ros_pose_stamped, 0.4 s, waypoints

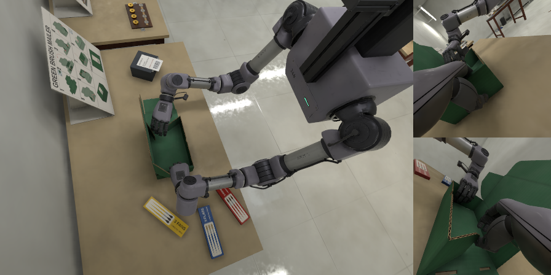R 552 -73 833, 18 41 -89, 34 83 45, 20, tips 15 30 124, 22 64 125, 5 64 125, -12 65 121, -32 66 109. L 505 128 802, 0 -21 -98, 6 98 -21, 3, tips 16 -41 121, 22 -59 125, 5 -59 124, -12 -59 120, -31 -59 109. Base. Camera 598 332 1718, -24 -35 -91, -96 23 17
right_pose: {position: {x: 0.5517, y: -0.0725, z: 0.8327}, orientation: {x: 0.188, y: 0.954, z: 0.227, w: 0.048}}
right_gripper: {position: 0.0195}
right_thumb: {thumb_x: 0.0151, thumb_y: 0.0296, thumb_z: 0.1240}
right_index: {index_x: 0.0220, index_y: 0.0642, index_z: 0.1251}
right_middle: {middle_x: 0.0050, middle_y: 0.0642, middle_z: 0.1252}
right_ring: {ring_x: -0.0123, ring_y: 0.0646, ring_z: 0.1214}
right_little: {little_x: -0.0319, little_y: 0.0655, little_z: 0.1093}
left_pose: {position: {x: 0.5050, y: 0.1277, z: 0.8025}, orientation: {x: 0.028, y: 0.994, z: -0.108, w: 0.002}}
left_gripper: {position: 0.0029}
left_thumb: {thumb_x: 0.0165, thumb_y: -0.0411, thumb_z: 0.1215}
left_index: {index_x: 0.0216, index_y: -0.0595, index_z: 0.1248}
left_middle: {middle_x: 0.0050, middle_y: -0.0586, middle_z: 0.1242}
left_ring: {ring_x: -0.0118, ring_y: -0.0585, ring_z: 0.1202}
left_little: {little_x: -0.0307, little_y: -0.0594, little_z: 0.1090}
base: {forward: 0.0000, left: 0.0000, turn_left: 0.000}

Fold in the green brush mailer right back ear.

right_pose: {position: {x: 0.5380, y: -0.1107, z: 0.8769}, orientation: {x: 0.193, y: 0.953, z: 0.229, w: 0.047}}
right_gripper: {position: 0.0199}
right_thumb: {thumb_x: 0.0151, thumb_y: 0.0288, thumb_z: 0.1244}
right_index: {index_x: 0.0223, index_y: 0.0643, index_z: 0.1252}
right_middle: {middle_x: 0.0050, middle_y: 0.0642, middle_z: 0.1251}
right_ring: {ring_x: -0.0124, ring_y: 0.0645, ring_z: 0.1217}
right_little: {little_x: -0.0317, little_y: 0.0662, little_z: 0.1094}
left_pose: {position: {x: 0.5022, y: 0.1273, z: 0.7967}, orientation: {x: 0.023, y: 0.994, z: -0.106, w: 0.000}}
left_gripper: {position: 0.0000}
left_thumb: {thumb_x: 0.0213, thumb_y: -0.0659, thumb_z: 0.1093}
left_index: {index_x: 0.0206, index_y: -0.0417, index_z: 0.1171}
left_middle: {middle_x: 0.0050, middle_y: -0.0476, middle_z: 0.1182}
left_ring: {ring_x: -0.0118, ring_y: -0.0545, ring_z: 0.1192}
left_little: {little_x: -0.0317, little_y: -0.0586, little_z: 0.1089}
base: {forward: 0.0001, left: 0.0000, turn_left: 0.000}
